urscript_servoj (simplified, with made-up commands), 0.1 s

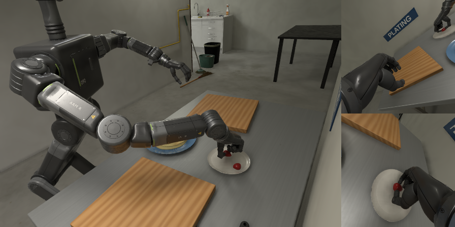R joints 60 17 -56 49 68 -53 -27, 640 -114 24, 0 -1 -100, 71 71 0, 10, tips 17 28 107, 18 63 109, 6 43 72, -10 40 64, -21 39 58. L joints 105 92 -122 123 43 -18 40, 440 341 176, 38 -14 -91, -86 32 -41, 32, tips 15 -23 124, 21 -70 125, 4 -71 125, -13 -71 122, -28 -72 110. Torso joints 324. Base. Camera 547 -786 579, -15 87 -47, 99 13 -8
right: servoj([1.0466, 0.3019, -0.9699, 0.8558, 1.1904, -0.9237, -0.4709])
right: rq_move(228)
right: set_thumb([0.017, 0.028, 0.107])
right: set_index([0.018, 0.063, 0.109])
right: set_middle([0.006, 0.043, 0.072])
right: set_ring([-0.010, 0.040, 0.064])
right: set_little([-0.021, 0.039, 0.058])
left: servoj([1.8265, 1.6074, -2.1256, 2.1383, 0.7572, -0.3057, 0.7019])
left: rq_move(170)
left: set_thumb([0.015, -0.023, 0.124])
left: set_index([0.021, -0.070, 0.125])
left: set_middle([0.004, -0.071, 0.125])
left: set_ring([-0.013, -0.071, 0.122])
left: set_little([-0.028, -0.072, 0.110])
set_torso([0.324])
set_base([0.000, 0.000, 0.0000])

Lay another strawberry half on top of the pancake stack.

right: servoj([1.0530, 0.3034, -0.9689, 0.8624, 1.1894, -0.9337, -0.4626])
right: rq_move(235)
right: set_thumb([0.017, 0.029, 0.106])
right: set_index([0.018, 0.060, 0.107])
left: rq_move(169)
set_base([0.000, 0.000, 0.0001])
